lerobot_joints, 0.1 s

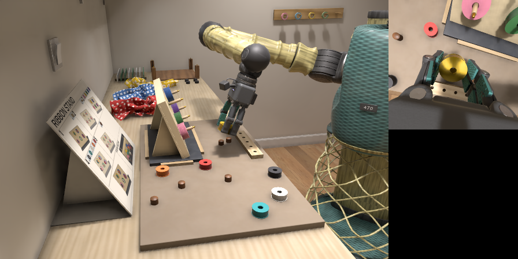R joints 119 57 68 119 -97 -88 100, 699 -303 895, 28 -23 -93, -65 -76 0, 53. Torso joints 455. Base. Camera 1474 235 1262, -70 -61 -37, -65 76 -2
{"j1.pos": 118.6, "j2.pos": 56.7, "j3.pos": 68.3, "j4.pos": 118.5, "j5.pos": -96.6, "j6.pos": -88.5, "j7.pos": 99.7, "grip.pos": 47, "t1.pos": 455.4, "forward.pos": 0.0, "left.pos": 0.0, "turn_left.pos": 0.0}

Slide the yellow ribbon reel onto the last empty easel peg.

{"j1.pos": 121.3, "j2.pos": 57.2, "j3.pos": 66.4, "j4.pos": 121.4, "j5.pos": -104.4, "j6.pos": -90.7, "j7.pos": 101.5, "grip.pos": 39, "t1.pos": 455.4, "forward.pos": 0.0, "left.pos": 0.1, "turn_left.pos": 0.0}
